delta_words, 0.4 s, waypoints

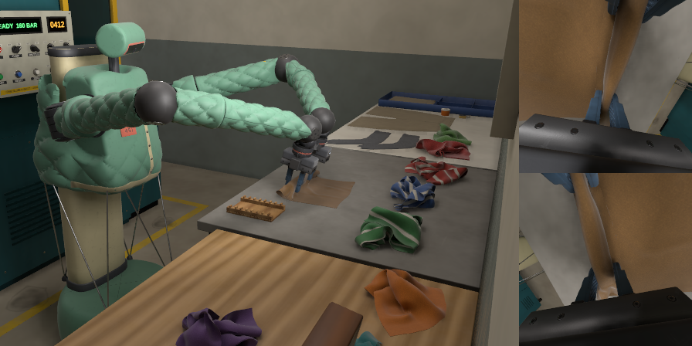R 122 571 1553, -19 98 10, 87 21 -44, 28. L 179 569 1664, -19 98 9, -87 -21 44, 15. Base. Camera 1393, 1 32 95, 100 -2 0

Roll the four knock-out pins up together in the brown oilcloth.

R up 1 close 5 L right 0 close 1
